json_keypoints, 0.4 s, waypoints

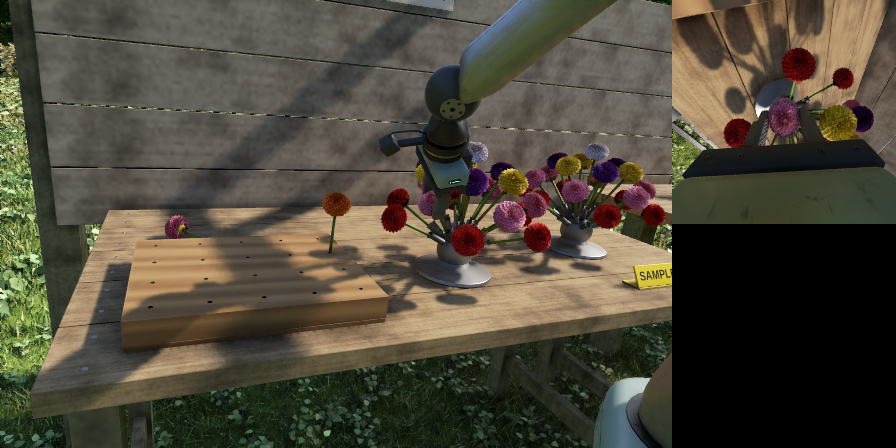R 446 -200 163, 19 -53 -83, 64 -57 51, 42. Base. Camera 205 537 349, 49 -82 -30, -84 -53 8
{"arm": {"points": [423.7, -137.2, 262.6, 426.6, -182.6, 147.2, 466.4, -218.4, 179.2]}, "base": [0.0, 0.0, 0.000]}

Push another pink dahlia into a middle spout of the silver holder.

{"arm": {"points": [424.0, -137.4, 262.9, 419.9, -176.7, 142.1, 472.6, -225.2, 184.9]}}
